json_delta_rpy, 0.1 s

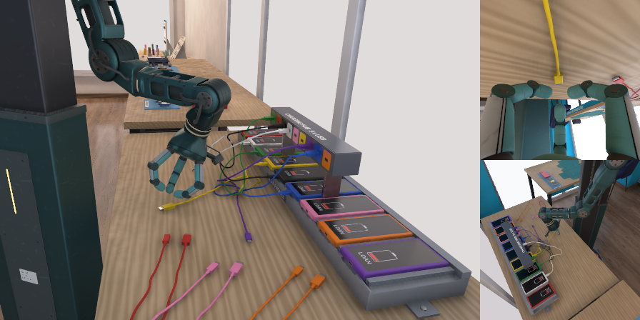R -24 -275 36, -49 23 -84, -83 -42 37, 27, tips 0 -22 137, 19 11 137, -19 11 137. Base. Camera -693 -624 412, 90 25 -36, 28 -96 4

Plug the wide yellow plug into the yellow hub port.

{"arm": {"position": {"x": -0.2, "y": -0.1, "z": -2.3}, "rotation": {"roll": 0.0, "pitch": -0.8, "yaw": 0.2}}}
